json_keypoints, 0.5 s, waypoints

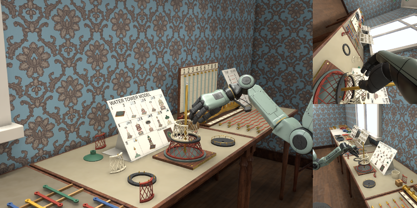R 636 9 959, 64 3 -77, 24 94 24, 24, tips 19 35 149, 31 77 150, 8 78 150, -14 49 80. Base. Camera -73 1249 1348, 59 -78 -22, -80 -61 1
{"arm": {"points": [559.5, 5.3, 1051.4, 630.4, -11.4, 953.6, 641.0, 29.8, 964.1], "thumb": [19.2, 34.6, 148.8], "index": [30.6, 77.4, 149.6], "middle": [8.0, 77.6, 150.1], "ring": [-13.5, 48.7, 79.8]}, "base": [0.0, 0.0, 0.000]}

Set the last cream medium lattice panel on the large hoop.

{"arm": {"points": [641.7, 139.4, 1032.1, 670.3, 131.6, 913.8, 700.0, 160.5, 927.1], "thumb": [19.2, 34.7, 148.8], "index": [30.3, 76.6, 149.6], "ring": [-13.5, 48.3, 79.2]}}
